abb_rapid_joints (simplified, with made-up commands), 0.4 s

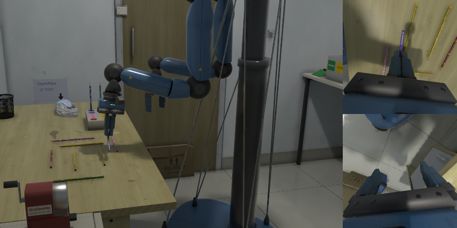R joints -15 -10 110 0 -100 34, 363 -139 41, 0 0 -100, 32 95 0, 94. L joints 24 -9 115 -10 -100 -81, 356 381 78, 3 20 -98, 81 56 14, 6. Torso joints 694. Base. Camera -309 1665 576, 30 -91 -28, -95 -31 1
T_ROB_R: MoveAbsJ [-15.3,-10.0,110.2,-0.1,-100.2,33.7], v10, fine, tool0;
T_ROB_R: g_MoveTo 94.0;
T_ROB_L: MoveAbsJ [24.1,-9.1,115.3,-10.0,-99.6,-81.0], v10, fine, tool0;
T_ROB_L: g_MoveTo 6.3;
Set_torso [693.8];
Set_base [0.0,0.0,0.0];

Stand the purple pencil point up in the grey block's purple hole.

T_ROB_L: MoveAbsJ [15.4,-5.7,115.7,6.6,-96.7,-67.3], v400, fine, tool0;
T_ROB_L: g_MoveTo 0.3;
Set_base [0.1,0.0,0.0];
